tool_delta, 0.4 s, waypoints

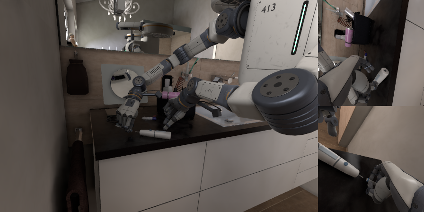R -116 281 639, -12 99 -3, -22 -6 -97, 0, tips 18 35 106, 20 55 109, 6 45 63, -10 43 56, -22 41 51. L 45 231 615, -56 82 9, -14 1 -99, 36, tips 15 -22 124, 24 -72 125, 7 -72 125, -10 -40 66, -22 -39 60. Camera 293, 1 25 97, 100 -6 0

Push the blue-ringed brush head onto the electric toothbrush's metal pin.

R500500500t501510495i501490494m500500500r500500500l500500500 L525499530499500499499t500500500i500500499r500500500l500500500
